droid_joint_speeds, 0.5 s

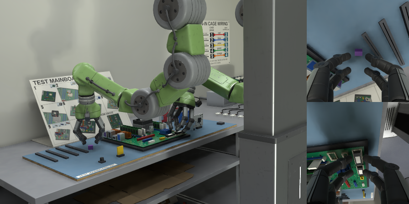R joints -5 -34 49 100 150 140 -35, 363 -79 912, 3 38 -92, -99 10 1, 21, tips 19 -19 146, 18 18 147, -18 18 147, -18 -18 147. L joints 8 -6 47 71 142 130 1, 534 223 907, 16 -12 -98, 60 80 0, 30, tips 18 23 146, 18 -23 146, -18 -23 147, -18 23 147. Torso joints 758. Base. Camera -613 968 1258, 72 -68 -16, -69 -72 -4

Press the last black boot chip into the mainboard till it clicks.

[-0.16, -0.07, 0.16, -0.04, -0.31, 0.14, -0.08, 0.83, 0.000, 0.013, -0.002, 0.000, 0.000, 0.000, 0.000, 0.000, 0.000, 0.000, 0.000, 0.000, 0.00, -0.01, 0.01, 0.01, 0.00, 0.00, 0.00, 0.76, 0.000, 0.000, 0.000, 0.000, 0.000, 0.000, 0.000, 0.000, 0.000, 0.000, 0.000, 0.000, 0.000, 0.000, 0.000, 0.000]
